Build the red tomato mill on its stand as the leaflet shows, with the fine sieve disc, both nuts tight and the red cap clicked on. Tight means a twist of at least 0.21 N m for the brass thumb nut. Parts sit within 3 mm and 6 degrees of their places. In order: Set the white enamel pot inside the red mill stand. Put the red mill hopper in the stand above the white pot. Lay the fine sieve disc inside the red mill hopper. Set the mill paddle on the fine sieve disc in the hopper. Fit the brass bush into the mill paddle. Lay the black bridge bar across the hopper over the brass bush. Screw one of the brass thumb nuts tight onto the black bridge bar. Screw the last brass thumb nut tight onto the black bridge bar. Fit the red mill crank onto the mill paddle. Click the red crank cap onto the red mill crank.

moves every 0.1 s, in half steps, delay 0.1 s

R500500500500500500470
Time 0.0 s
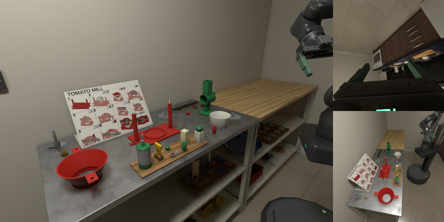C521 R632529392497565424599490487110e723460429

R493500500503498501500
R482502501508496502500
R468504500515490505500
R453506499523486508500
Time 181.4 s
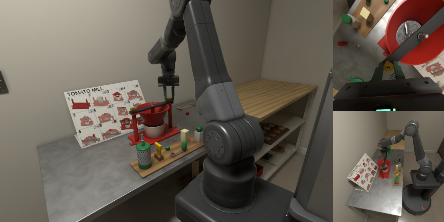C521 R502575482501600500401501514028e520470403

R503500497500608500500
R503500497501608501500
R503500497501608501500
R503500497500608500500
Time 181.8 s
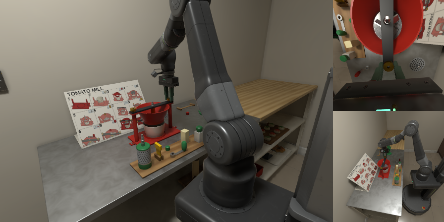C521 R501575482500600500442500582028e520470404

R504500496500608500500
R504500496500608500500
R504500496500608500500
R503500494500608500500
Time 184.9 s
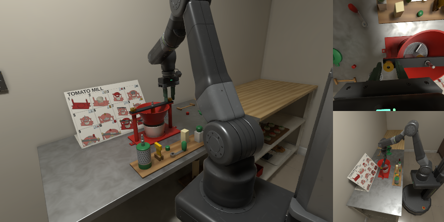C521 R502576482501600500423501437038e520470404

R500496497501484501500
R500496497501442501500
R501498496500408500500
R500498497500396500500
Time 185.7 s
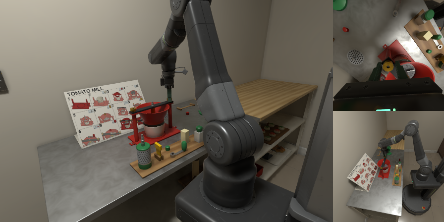C521 R502576482500600500512500401038e520470403

R501498496500394500500
R500498497500394500500
R500498497500396500500
R500498497500396500500
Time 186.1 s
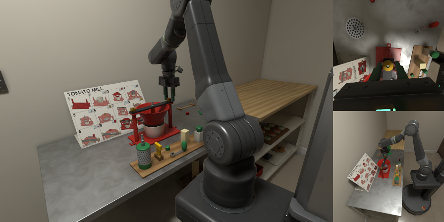C521 R502576482500600500580501440038e520470403

R501498499501394499500
R501498499501394499500
R501500496500394500500
R501500496500394500500
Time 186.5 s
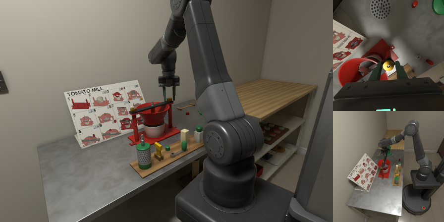C521 R502575482500600500599500516038e520470403

R500498497501396499500
R500498497501396499500
R500498497500394500500
R501498499499394499500
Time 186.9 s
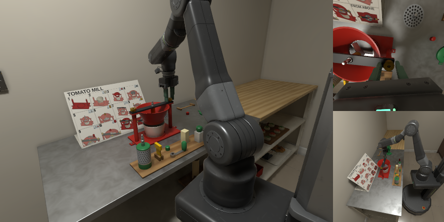C521 R502576482500600500557500582038e520470403

R501498499501394499500
R500498497501396499500
R501498496500396500500
R500498497500394500500
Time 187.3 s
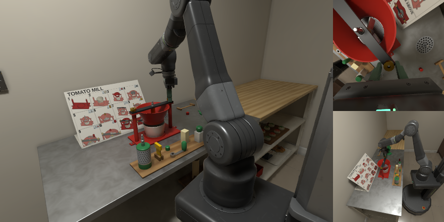C521 R502576482500600500481500598038e520470404

R501498499500394500500
R500498497500394500500
R501500496500412500500
R501498496500454500500
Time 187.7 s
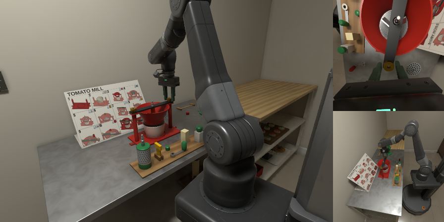C521 R502576482500600499416501554038e520470404

R501498499
R501498499501498501500
hold
hold
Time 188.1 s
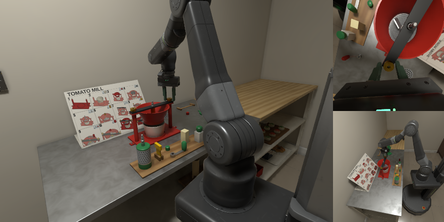C521 R502576482500600499406500535038e520470404

R500498497500502500462
hold
hold
hold
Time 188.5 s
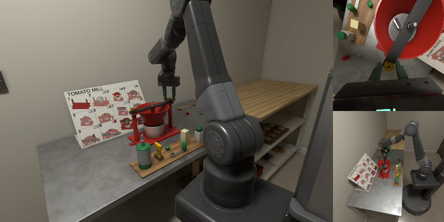C521 R502576482500600499406500535032e520470404

hold
hold
R503498497501516499500
R503498497500558500500
R503498497500594500500
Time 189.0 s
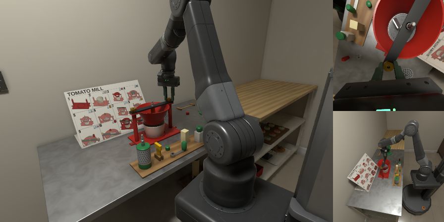C521 R501576482500600500408500540028e520470404

R503498497500606500500
R503498497500608500500
R501498496500608500500
R503498494500608500500
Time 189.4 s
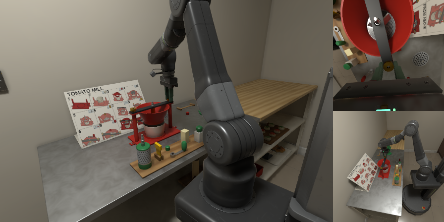C521 R501576482500600500460500592028e520470404

R503498494500608500500
R503498494499610501500
R503498494499610501500
R503498494500608500500
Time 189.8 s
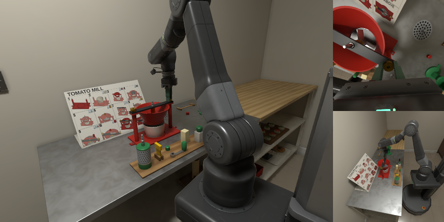C521 R501576482500600500540500592028e520470404

R503498494500608500500
R503498494499608501500
R501500493499608501500
R501500493499610501500
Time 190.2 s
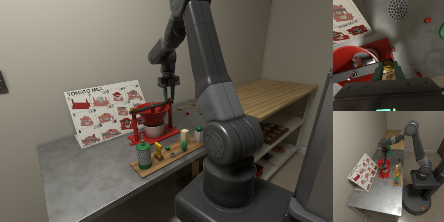C521 R501576482500600500594500534028e520470404

R501500493499610501500
R501500493499608501500
R501500493499608501500
R501500493500608503500
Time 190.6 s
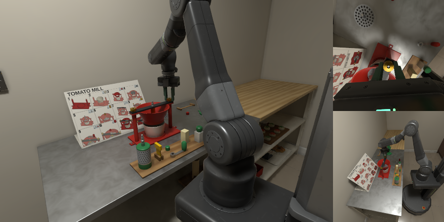C521 R502576482500600501589500455028e520470404

R500500494500610503500
R500500494499610501500
R500498494500612500500
R501498496500594500500
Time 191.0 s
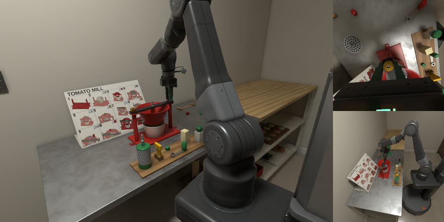C521 R501576482500600500529500404030e520470404

R503498494500550500500
R503500494500518500500
hold
hold
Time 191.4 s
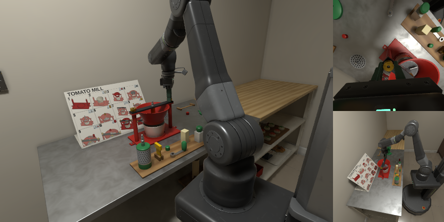C521 R502576482500600500487500401029e520470404

R500498497500500500500
hold
hold
hold
R500498497500500500517
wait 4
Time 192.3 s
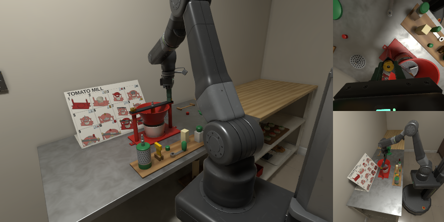C521 R502576482500600500487500401039e520470404

hold
R500494497
R501480496500502500500
R510470493
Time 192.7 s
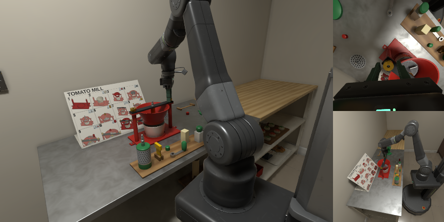C521 R501575482500600500487500401046e520470404

R536486488
R560512483
R576538481
R583552479500498500500
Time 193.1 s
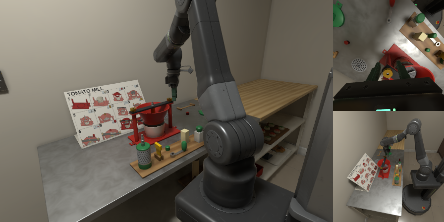C521 R511575479500600500486500401046e524468401

R584558478
R584558478
R584558478501498499500
R583560476
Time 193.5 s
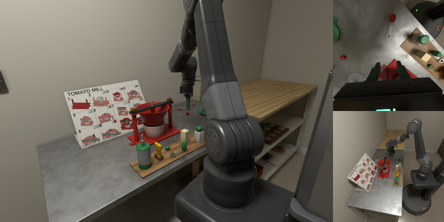C521 R529588475500600500487500401046e530468404

R576560478
R564558481500498500500
R542550487
R520538494
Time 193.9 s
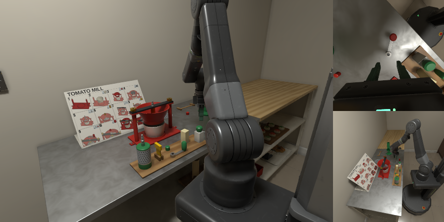C521 R545601471499600500489500401046e535471410

R504520496
hold
hold
hold
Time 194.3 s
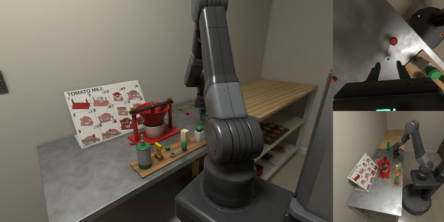C521 R546605471500600500489500401046e536473414

R499516499
R497534500
R497548500
R499552499
R500544497
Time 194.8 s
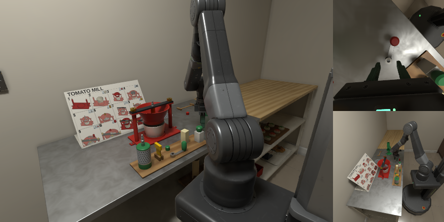C521 R546612471500600500489500401046e535477419

R498528496
R498512496
hold
hold
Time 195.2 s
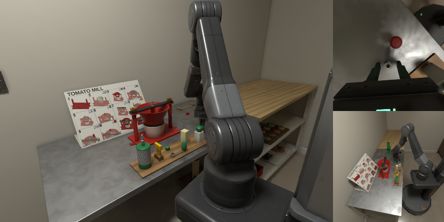C521 R546619471500600500489500401046e535481424

R501498499500500500460
R501498499500500500460
R500498497500500500460
hold
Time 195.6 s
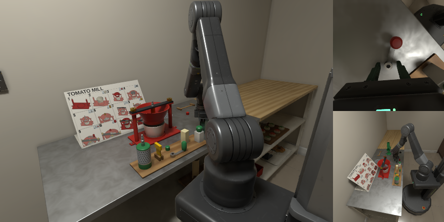C521 R546619471500600500489500401035e535481424

R500500497500500500475
hold
R499496499
R499482499
R494462497501498499500
